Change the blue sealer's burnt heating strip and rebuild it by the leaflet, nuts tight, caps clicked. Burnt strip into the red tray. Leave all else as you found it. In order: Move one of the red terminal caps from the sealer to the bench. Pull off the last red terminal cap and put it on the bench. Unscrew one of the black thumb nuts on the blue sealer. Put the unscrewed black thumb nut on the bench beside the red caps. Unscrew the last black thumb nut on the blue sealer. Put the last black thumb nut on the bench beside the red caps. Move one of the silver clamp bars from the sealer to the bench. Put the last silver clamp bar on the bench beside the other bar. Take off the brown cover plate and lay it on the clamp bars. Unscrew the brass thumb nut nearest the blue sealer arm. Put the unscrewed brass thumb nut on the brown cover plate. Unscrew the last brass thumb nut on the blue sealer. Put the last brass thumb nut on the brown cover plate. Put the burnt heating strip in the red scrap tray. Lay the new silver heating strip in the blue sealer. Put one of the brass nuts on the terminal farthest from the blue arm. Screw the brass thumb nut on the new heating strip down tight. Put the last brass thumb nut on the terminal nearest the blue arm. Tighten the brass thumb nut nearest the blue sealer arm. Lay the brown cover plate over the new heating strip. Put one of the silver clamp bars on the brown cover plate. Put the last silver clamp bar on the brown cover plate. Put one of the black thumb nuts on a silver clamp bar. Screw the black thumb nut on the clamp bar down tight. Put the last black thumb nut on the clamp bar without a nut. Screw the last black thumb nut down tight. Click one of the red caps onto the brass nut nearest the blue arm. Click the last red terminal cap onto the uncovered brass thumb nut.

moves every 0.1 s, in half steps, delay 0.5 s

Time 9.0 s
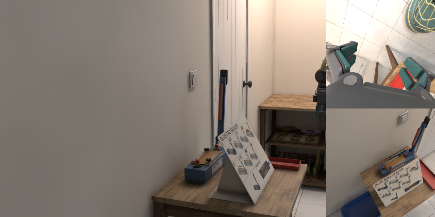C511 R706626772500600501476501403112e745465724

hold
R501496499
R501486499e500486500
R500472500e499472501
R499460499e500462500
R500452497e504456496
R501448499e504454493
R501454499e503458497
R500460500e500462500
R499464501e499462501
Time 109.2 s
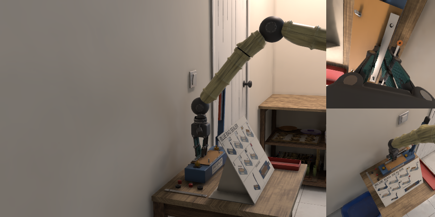C511 R541652722500600500410500543018e622506707

R501484499
R500470497
R498464493500494500500
R496466483500484500500
R485466457500470500500
R473470431500460500500e496490483
R465478407500452500500
R459486392500446500500
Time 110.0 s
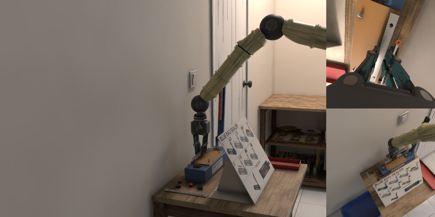C511 R541648721500600500409500542017e623503707

R461502388500444500500
R463518387500444500500
R465532392499444501500
R465540392497442500500e472556456
R467546393500442500500e473564455
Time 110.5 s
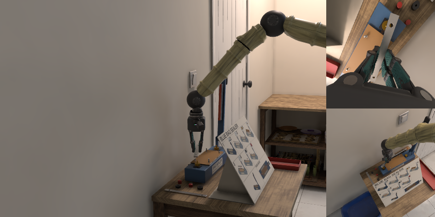C511 R534640704500600500400500507017e622500703

R468550394499444501500
R470554396499444501500
R471552400499444501500
R475550408499450501500
R478546422499456501500
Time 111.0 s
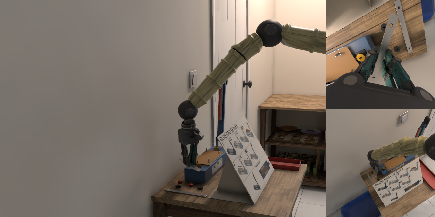C511 R524648673501600500411501454018e615510688

R484536446500466503500
R489528467500476503500
R496522486499488501500
R500520494
R501512499
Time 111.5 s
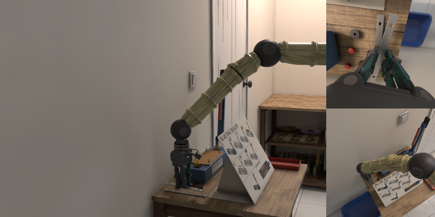C511 R516663646501600500446501416018e608530672

hold
hold
R500500500
hold
hold
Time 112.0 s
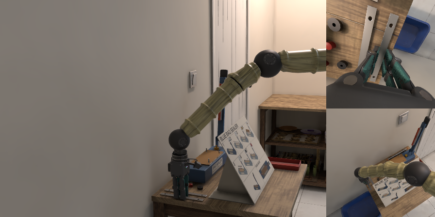C511 R514670640500600500459500409018e607540666

hold
R501500499500500500512
hold
hold
R500498500
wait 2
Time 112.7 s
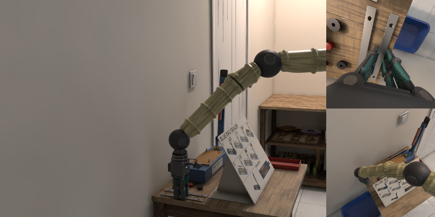C511 R514670639500600500459500409018e607540665

R503490503500504500500
R506480511500510500500
R516468527500522500500
R525460547500534500500
R532448566500544500500
R540442578500550500540
